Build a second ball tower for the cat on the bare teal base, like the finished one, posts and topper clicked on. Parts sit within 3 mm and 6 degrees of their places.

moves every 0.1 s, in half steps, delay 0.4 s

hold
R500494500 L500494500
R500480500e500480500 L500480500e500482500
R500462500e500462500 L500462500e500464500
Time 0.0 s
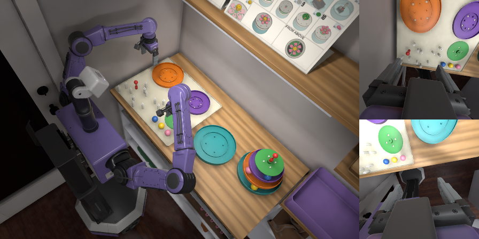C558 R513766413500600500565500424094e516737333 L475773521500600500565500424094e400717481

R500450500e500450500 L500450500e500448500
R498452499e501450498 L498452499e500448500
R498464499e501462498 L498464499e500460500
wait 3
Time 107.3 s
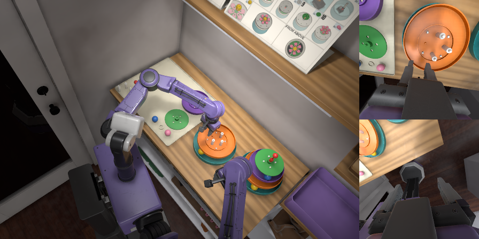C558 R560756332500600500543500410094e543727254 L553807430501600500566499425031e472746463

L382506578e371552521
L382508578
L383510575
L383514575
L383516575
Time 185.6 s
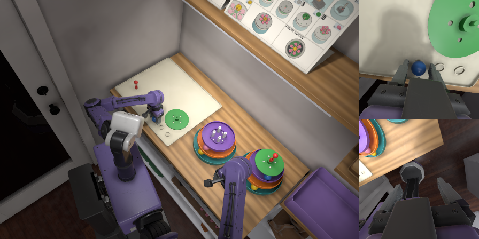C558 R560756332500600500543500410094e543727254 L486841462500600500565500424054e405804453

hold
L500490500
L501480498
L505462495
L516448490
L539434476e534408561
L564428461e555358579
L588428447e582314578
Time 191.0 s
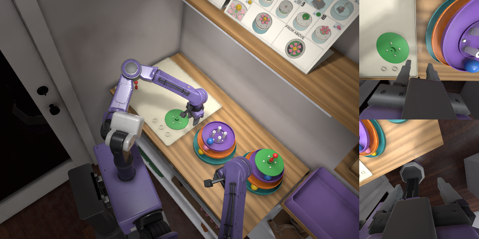C558 R560756332500600500543500410094e543727254 L537810446501600500549499413042e456738465

L467564539502508500500
L481556523500504500500
L490546511500502500500
L497528503
L500512500
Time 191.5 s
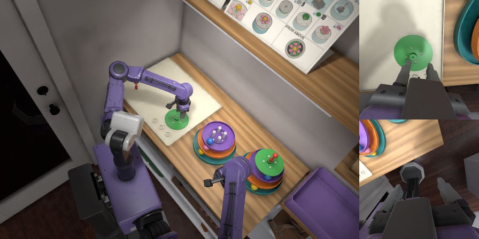C558 R560756332500600500543500410094e543728254 L521826464500600500537500407042e439753472

hold
hold
L500510500
L498520500
L498530500e505514503
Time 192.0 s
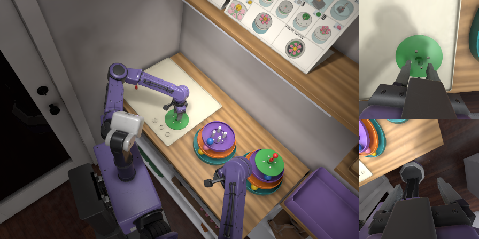C558 R560756332500600500543500410094e543727254 L519833467500600500536500407042e439755472

L498532500
L500528500
L500522500
L500512498
hold
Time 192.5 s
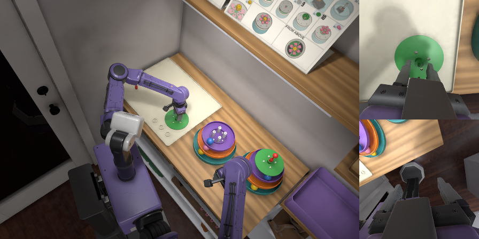C558 R560756332500600500543500410094e543727254 L519836467500600500536500407042e439756472

hold
L500500500500500500460
L500500500500500500460
L500500500500500500475
hold
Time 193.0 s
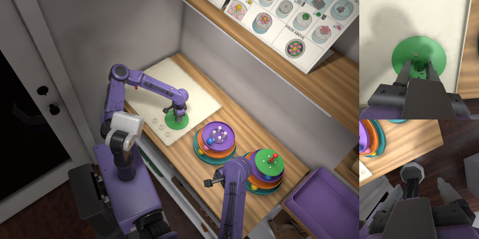C558 R560756332500600500543500410094e543727254 L519841467500600500536500407042e440757473

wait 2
L500490500
L500480500
L502456500
L505436497500498500500
L517412487500492500500
L533400475500484500500
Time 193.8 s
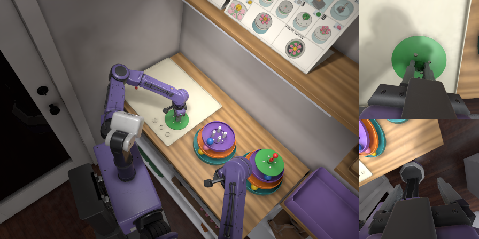C558 R560756332500600500543500410094e543728254 L519840466500600500536500407024e440757473

L552396460500478500500e544444485
L564400451500474500500e561438478
L574408444500470500500e573434471
L580414440500468500500e579432463
L585420437500468500500e586436455
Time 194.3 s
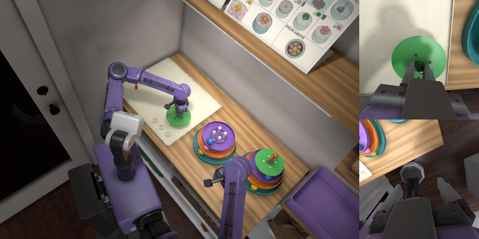C558 R560756332500600500543500410094e543727254 L522826465500600500540500408024e440752472

L588426434500468500500e586442449
L590432434500468498500e588450442
L592438431500466498500e587456436
L596444430500468498500e590466432
L595450428500470498500e591476427
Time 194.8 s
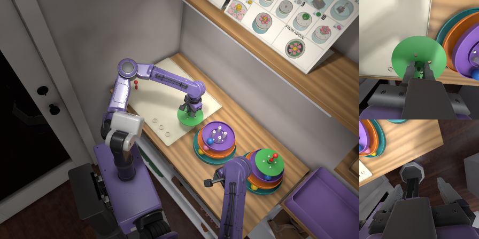C558 R560756332500600500543500410094e543727254 L538806453500600500559500419024e456737465

L592460431500474498500e587488428
L585474437500478498500
L572490449500482498500
L556506461500486498500
L537520476
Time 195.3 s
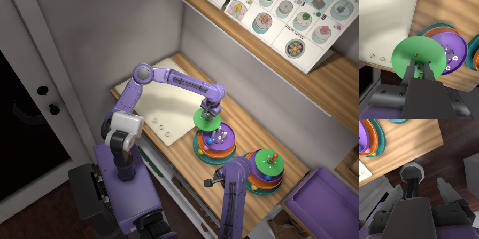C558 R560756332500600500543500410094e543727254 L558792438499600500577500436024e476728450

L521532486500496500500
L509536496
L502534500
L500524500
L500514500
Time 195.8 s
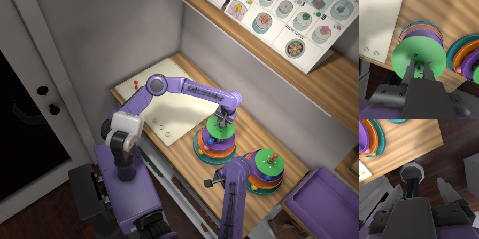C558 R560756332500600500543500410094e543727254 L573790426500600500585500447024e490729438

L500506500
hold
hold
L498506500
L496514499501500498500
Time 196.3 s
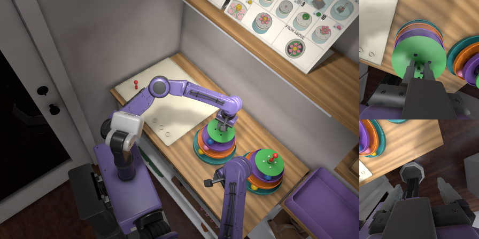C558 R560756332500600500543500410094e543728254 L575797426500600500585500448024e492731438

L496518499e497506511
L498516499
L500514500
L500512500
L500510500
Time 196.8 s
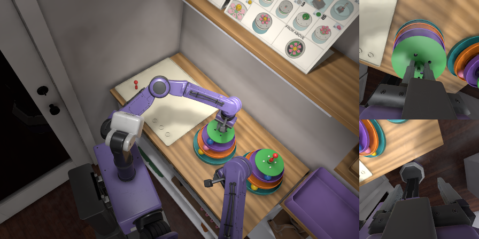C558 R560756332500600500543500410094e543728254 L574799426500600500585500448024e492731438

L500508498
hold
hold
hold
L500502500500500500514
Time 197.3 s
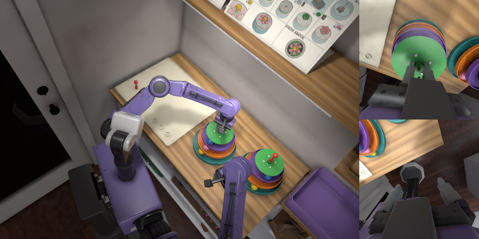C558 R560756332500600500543500410094e543728254 L574802426501600500585499448024e492733439

hold
hold
hold
L500496500
L500480500
L499462502
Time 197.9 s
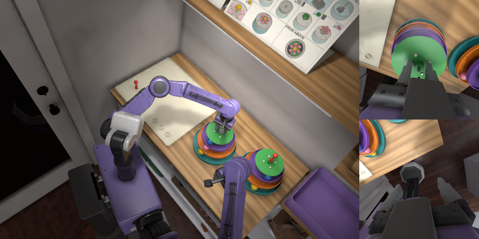C558 R560756332500600500543500410094e543728254 L574802425501600500585500448038e492733439

L493452506
L483454513
L457464534
L431476555500502500504e433480552
L408488575500506500500e410484568
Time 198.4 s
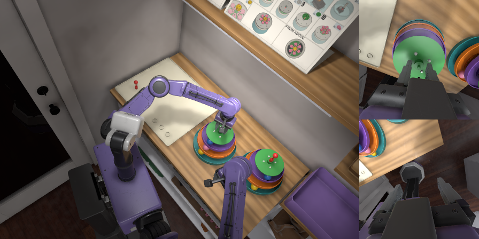C558 R560756332500600500543500410094e543728254 L574798426501600500585499448038e492732439

L397496582e399494573
L390502586499508502500e392502569
L390506586499508502500e391512565
L390510586500508502500e389522559
L392514585500508502500e388530555
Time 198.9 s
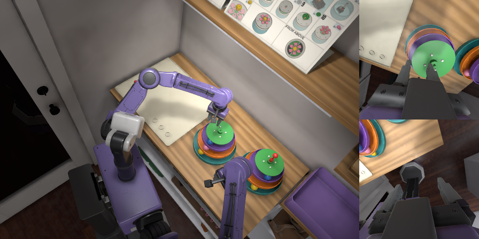C558 R560756332500600500543500410094e543727254 L562792436501600501584499446042e481727446

L390516586500508502500e389540549
L390518588500508502500e389550543
L390518588500508502500e390562536
L390520588500510502500e394572529
L390522586500510502500e397594526
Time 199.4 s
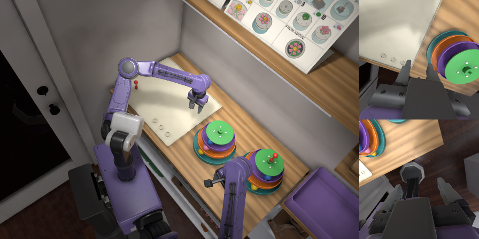C558 R560756332500600500543500410094e543728254 L538794454501600500581499441042e456730460

L391524584501510504500e407622524
L393526583501510504500e415638515
L392526587501508504500e426634502
L391528590500508502500e435622490
L390528588500508502500e441604480
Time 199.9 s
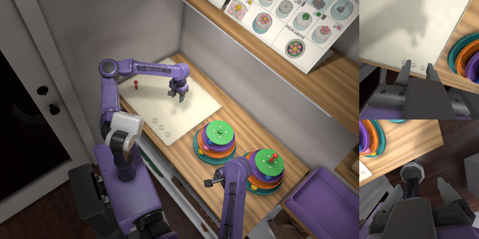C558 R560756332500600500543500410094e543728254 L514798473502600500577499436042e432744468

L390530586500508502500e448584474
L390532586501508504500
L390534586501508504500
L392536585501508504500e464544472
L393538583e466532474
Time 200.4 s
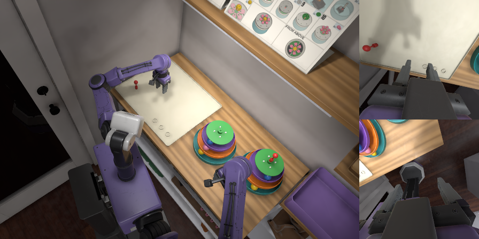C558 R560756332500600500543500410094e543727254 L491803492502600499572498430042e415773469

L397540580500506502500e474526478
L407540571e479520481
L421542562502504501500e486520485
L440538548502504501500
L457538534
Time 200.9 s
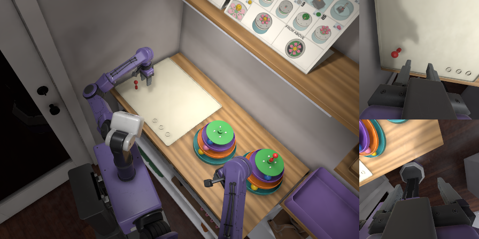C558 R560756332500600500543500410094e543728254 L468811510501600499568499427042e407785462

L476534520
L488532509
L497520503
hold
L500502500
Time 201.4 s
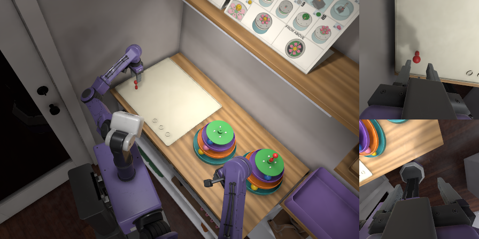C558 R560756332500600500543500410094e543728254 L453819522501600500565499424042e404790459

hold
hold
L500512500
L500526500
L500538500
L500540500
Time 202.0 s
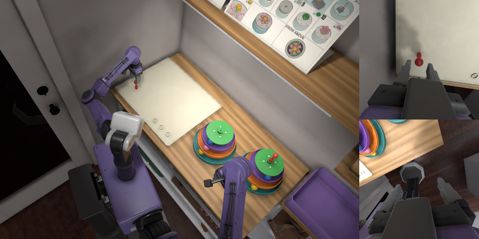C558 R560756332500600500543500410094e543727254 L453823522500600500565500424042e403792458

L500534500
L500526500e503516495
L500516500e503512497
Le504508499
hold
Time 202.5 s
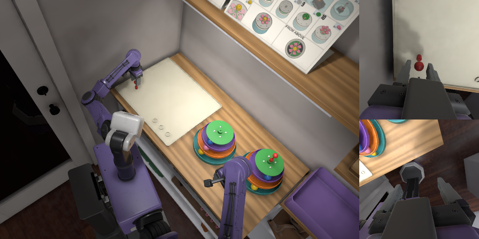C558 R560756332500600500543500410094e543727254 L453829522500600500565500424042e403794457

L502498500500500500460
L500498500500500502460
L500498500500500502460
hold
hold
